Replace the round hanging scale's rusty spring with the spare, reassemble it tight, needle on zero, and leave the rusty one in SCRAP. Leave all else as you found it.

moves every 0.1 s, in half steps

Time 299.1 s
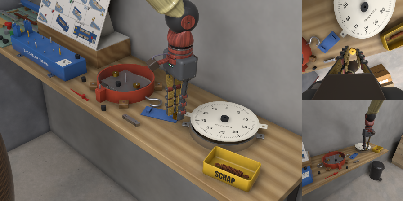C532 R517651481500600500550500413023e442512456

R445482593500478500500
R442494596500478500500
R441496595502476501500
R442496594502476501500
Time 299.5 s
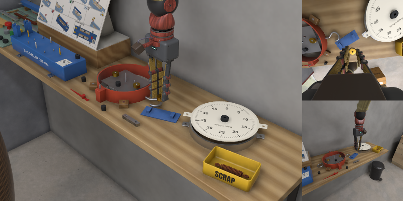C532 R506649501500600499563499423023e436509466

R442496594502476501500
R441496595502478501500
R442496596502478501500
R442496596502476501500
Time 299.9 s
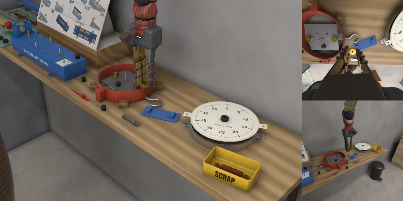C532 R494649521500600499575500434023e430510476

R442496594501476498500
R442498589501480498500
R446498584502484501500
R457500572502488501500
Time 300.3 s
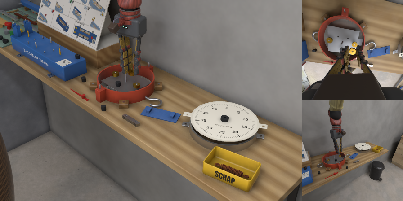C532 R483649540500600499584499446023e424511485

R467504555
R480508532502498501500
R490508515
R499506502
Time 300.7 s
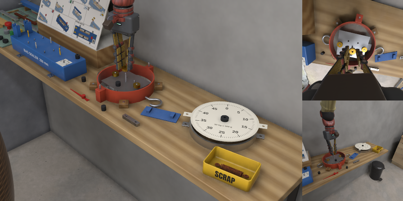C532 R478651549500600499586500448023e423514490

R500500497
R500496497
hold
hold
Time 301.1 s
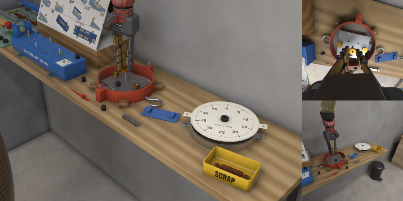C532 R478652549500600500586500448023e423514490

R500498497
R500502497
R500504497
R498508499
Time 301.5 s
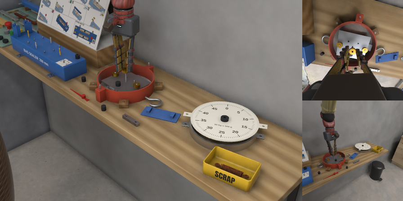C532 R478653549500600500586500448023e423515491

R498508499
R498510499
R500508497
R500508497
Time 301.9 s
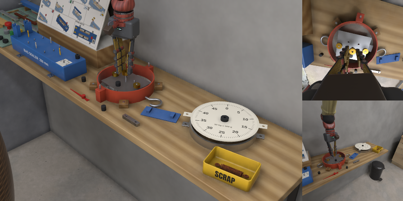C532 R478655549500600500586500448023e424516491

R500508497
R500508497
R498510499
R498508499501498498500
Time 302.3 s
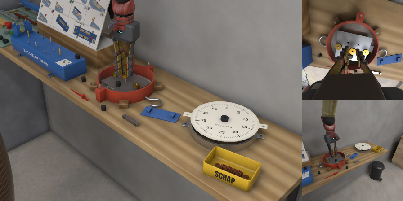C532 R478658549500600500586500448023e424517492

R498508499
R500508497
R500508497
R500508497
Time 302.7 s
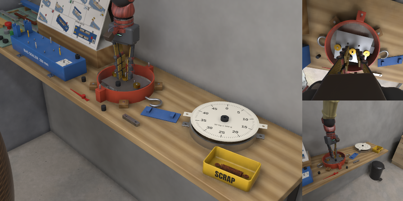C532 R478660549500600500586500449023e425519493

R498508499
R497510498
R498510499
R500504497
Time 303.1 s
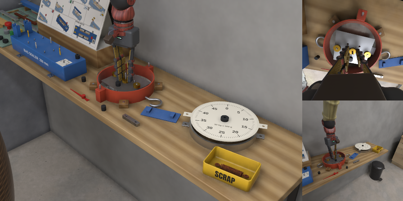C532 R478663549500600500586500449023e425520493

hold
hold
R500498497500500500510
R500498497500500500509
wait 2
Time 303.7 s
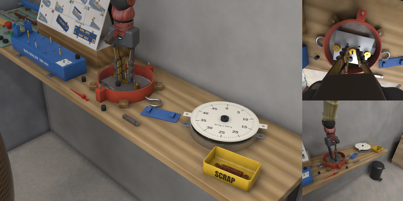C532 R478663549500600500586500449026e426521493

R498498499
hold
R498496499
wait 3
R500480497
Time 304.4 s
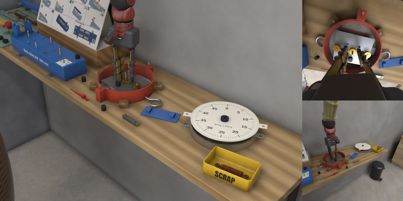C532 R478663549500600500586500449032e426521493

R500462497
R500448497
R499450492500504500500
R500456473500520500500
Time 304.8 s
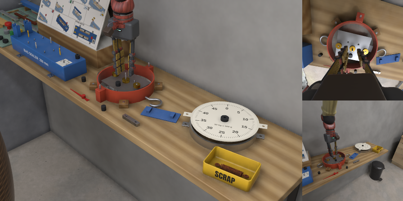C532 R478655548501600500586500448032e423515491

R502468448499540502489
R503480426499568502500
R504488415500590500500
R503494409498602499500
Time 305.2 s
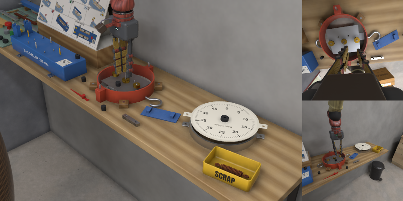C532 R479650535500600500555500417027e423509483

R503496409498604499500
R503500409497604500500
R503502412500606500500
R502512413499606502500
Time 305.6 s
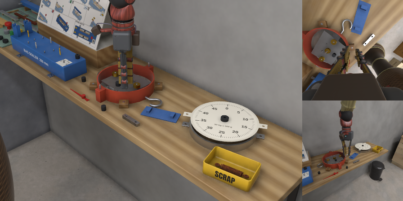C532 R480651517500600500484500401021e423504473

R502524421497600500500
R501540440497582500500
R500548461498558499500
R500540483498532499500
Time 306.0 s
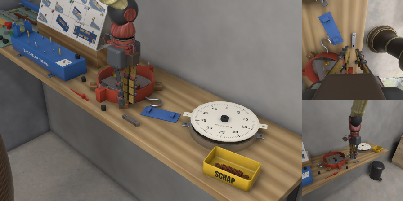C532 R480659504499600500432500427021e427506469

R497526493
R496510499
R496502499
hold
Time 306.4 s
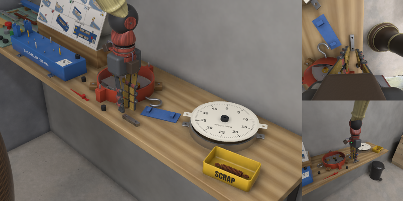C532 R480663503500600500428499431021e428509470

hold
R496508499
R494520501
R496526499
